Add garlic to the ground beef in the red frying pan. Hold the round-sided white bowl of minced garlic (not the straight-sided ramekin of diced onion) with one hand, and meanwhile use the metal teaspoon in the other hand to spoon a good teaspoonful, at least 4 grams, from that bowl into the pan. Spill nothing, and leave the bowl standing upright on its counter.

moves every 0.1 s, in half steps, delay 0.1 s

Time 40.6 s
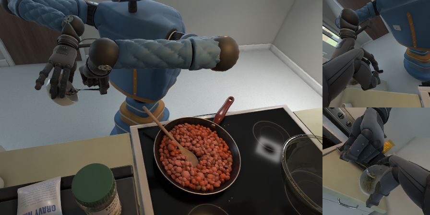C547 R431611367487587452509453412096t511486620i530610621m506607627r478644597e366579451 L458613371497600499565502424000t516465608i524449609m506456569r487459562e546568366

L538500519489500509500
L540502517485500508500
L536502516485500508500
L523500513489500505500
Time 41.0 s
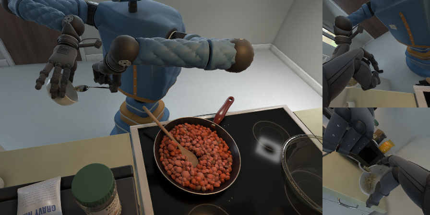C547 R431611367486587452509453412096t511486620i530610621m506607627r478644597e366579451 L466613375489599491565500424000t516465608i524449609m506456569r487459562e558570369

hold
hold
L498496502
hold
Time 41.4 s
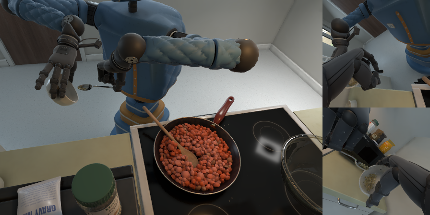C547 R431611367486587452509453412096t511486620i530610621m506607627r478644597e366579451 L468614375488599488565499424000t516465608i524449609m506456569r487459562e562571370

hold
L525490509498490500500
L551482514494480499500
L560478517494476501500
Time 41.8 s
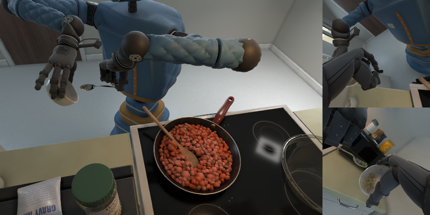C547 R431611367487587452509453412096t511486620i530610621m506607627r478644597e366579450 L472612376489598486569498428000t516465608i524449609m506456569r487459562e564571371

L558480517494476499500
L557482513494476499500e554534522
L559486511494476499500e550548518
L565490510496476498500e554552522
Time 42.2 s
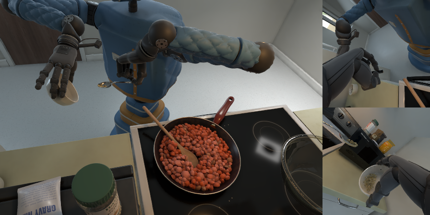C547 R431611367486587452509453412096t511486620i530610621m506607627r478644597e366579451 L485609378492598480581495442000t516465608i524449609m506456569r487459562e579576378

L574492507498476498500e551558526
L578496503500476498500e553566530
L583502500500476498500e550572534
L585504498500476498500
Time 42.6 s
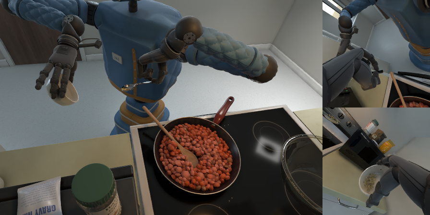C547 R431611367486587452509453412096t511486620i530610621m506607627r478644597e366579451 L502608379496597478591494459000t516465608i524449609m506456569r487459562e591590384

L585506496502476498500
L581506497504476500500
L575508499504476500500
L564514500506474503500
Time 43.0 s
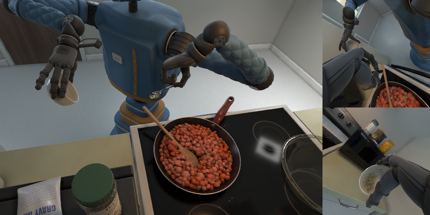C547 R431611367486587452509453412096t511486620i530610621m506607627r478644597e366579451 L520610377499598479597496476000t516465608i524449609m506456569r487459562e600606394

L552520500509474507500e522552553
L542526501513474510500e521544559
L534530502515474512500
L528530503514474514500
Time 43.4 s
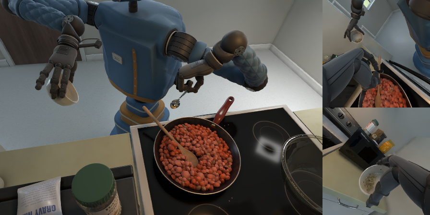C547 R431611367486587452509453412096t511486620i530610621m506607627r478644597e366579451 L532616377497599487600503496000t516465608i524449609m506456569r487459562e605618406

L526532501516472516500
L524532501516472516500
L524530499516472516500
L525528497516474516500e496538550
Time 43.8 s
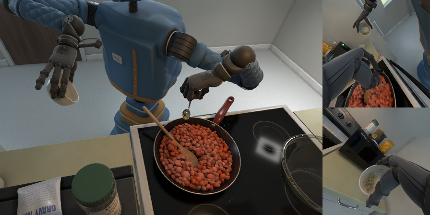C547 R431611367486587452509453412096t511486620i530610621m506607627r478644597e366579451 L537624377486599498597514518000t516465608i524449609m506456569r487459562e606629419

L525526497516476516500e493538545
L521520496514478518500e491530539
L516514498516482522500
L514506498515488526500e496514534
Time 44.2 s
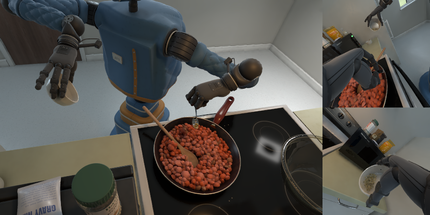C547 R431611367486587452509453412096t511486620i530610621m506607627r478644597e366579451 L542629376472596507590524538000t517465608i524449609m506456569r487459562e605637430

L510500499515494528500e500500532
L508498499515498530500e503492529
L508494499514498532500e503492525
L508494499514498532500e503492523
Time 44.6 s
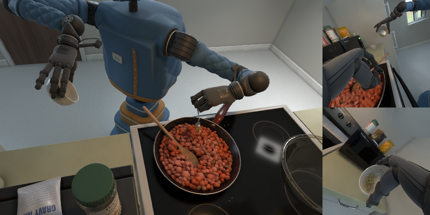C547 R431611367486587452509453412096t511486620i530610621m506607627r478644597e366579451 L543630375451586516581538545000t517465608i524449609m506456569r487459562e605638438

L506494499514500532500e502494516
L506494501514500534500e502490516
L508494499514500534500e502492514
L510494499514500532500e503490508
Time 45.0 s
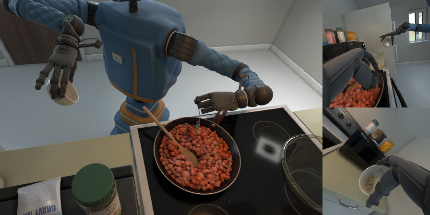C547 R431611367486587452509453412096t511486620i530610621m506607627r478644597e366579451 L544628375431568525569551551000t517465608i524449609m506456569r487459562e605636443

L508494499514500532500e503490506
L508494499514500532500e501496506
L510494499514500534500e502496504
L510494499514500534500e502494502
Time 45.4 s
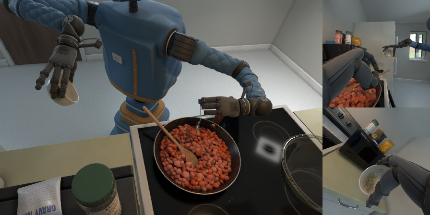C547 R431611367486587452509453412096t511486620i530610621m506607627r478644597e366579451 L546627374417546531555561557000t517465608i524449609m506456569r487459562e606635445

L508496499514500532500e502494500
L508496499514500532500e502494496
L508498499515500530500t501496498i500502499e500500496
L506498501508500519500e500500496
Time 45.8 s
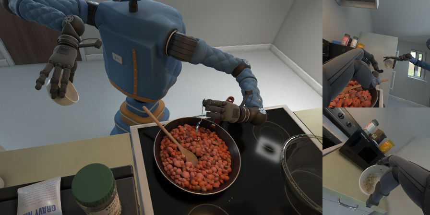C547 R431611367486587452509453412096t511486620i530610621m506607627r478644597e366579451 L548626373408520535539566565000t517465608i524449609m506456569r487459562e606633446

hold
hold
L498496502
hold
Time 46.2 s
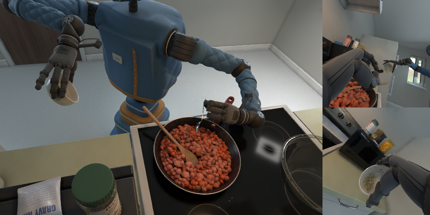C547 R431611367486587452509453412096t511486620i530610621m506607627r478644597e366579451 L548625373407514535535566566000t517465608i524449609m506456569r487459562e606633446

hold
hold
hold
hold
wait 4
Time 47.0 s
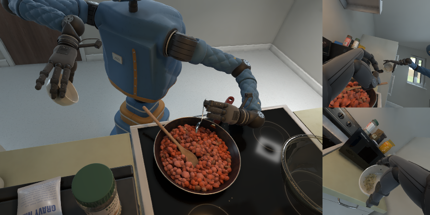C547 R431611367486587452509453412096t511486620i530610621m506607627r478644597e366579451 L548625373408514535535566566000t517465608i524449609m506456569r487459562e606633445

R500494500512508503500 L485480508500504502500
R502490498523518507500 L472464513502510502500
R504488498527520509500 L468458514502512502500
R502490498527520509500 L468458514500512504500e502500484
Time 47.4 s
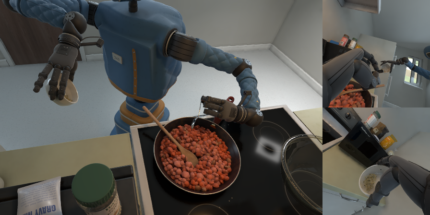C547 R431610367480591464503464407096t511486620i530610621m506607627r478644597e370575448 L545621374409513540538566565000t517465608i524449609m506456569r487459562e607632444

R500490498527520507500 L466458514500512504500
R500490496527520507500 L464456514502510502500
R502490496527520507500 L466458514502510502500
R502490498529520507500 L468458514500512504500
